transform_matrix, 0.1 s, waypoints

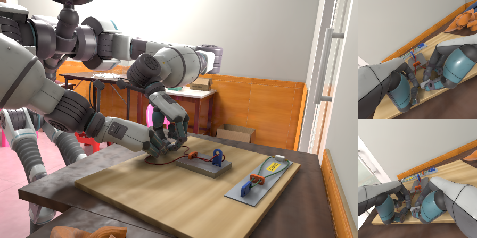R 733 -50 809, -1 82 -57, 100 1 0, 0, tips 24 44 153, 24 72 155, 9 56 79. L 733 -2 797, 10 -5 -99, -99 -14 -9, 0, tips 19 -50 133, 28 -66 136, 9 -55 83. Base. Camera 1256 -577 1078, -63 74 -24, 75 66 6
right matrix: -0.007 1.000 -0.009 0.733 0.566 0.011 0.824 -0.050 0.824 0.001 -0.566 0.809; gripper: 0.000; thumb: 0.024 0.044 0.153; index: 0.024 0.072 0.155; middle: 0.009 0.056 0.079
left matrix: 0.135 -0.986 0.097 0.733 -0.989 -0.140 -0.048 -0.002 0.061 -0.089 -0.994 0.797; gripper: 0.000; thumb: 0.019 -0.050 0.133; index: 0.028 -0.066 0.136; middle: 0.009 -0.055 0.083
base: 0.000 0.000 0.000

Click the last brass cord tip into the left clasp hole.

right matrix: -0.011 1.000 -0.013 0.733 0.570 0.017 0.822 -0.045 0.822 0.001 -0.570 0.808; gripper: 0.001; thumb: 0.027 0.083 0.134; index: 0.032 0.035 0.136
left matrix: 0.143 -0.985 0.096 0.732 -0.988 -0.147 -0.039 -0.005 0.052 -0.089 -0.995 0.795; thumb: 0.025 -0.054 0.131; index: 0.029 -0.060 0.133; middle: 0.009 -0.055 0.085
